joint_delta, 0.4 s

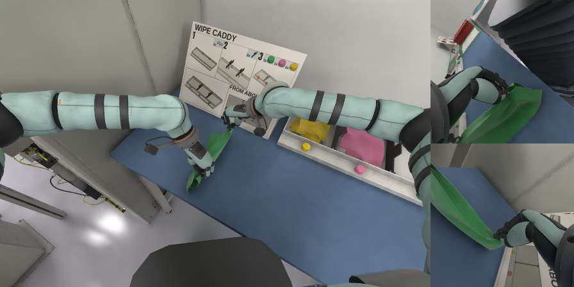R joints 63 56 -69 100 81 -43 18, 514 -107 87, 6 8 -99, 59 80 10, 0, tips 11 42 101, 18 39 104, 5 50 105. L joints 82 39 -87 102 125 -63 -40, 362 3 86, 6 8 -99, 59 80 10, 0, tips 16 -41 101, 20 -52 104, 5 -44 104. Torso joints 280. Base. Camera 115 -9 577, 57 -7 -82, -11 -99 1

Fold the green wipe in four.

R403560515543449609431500t503508497i498494497m500495498 L519409446495386550605500t498495498i499504499m500506497 T499
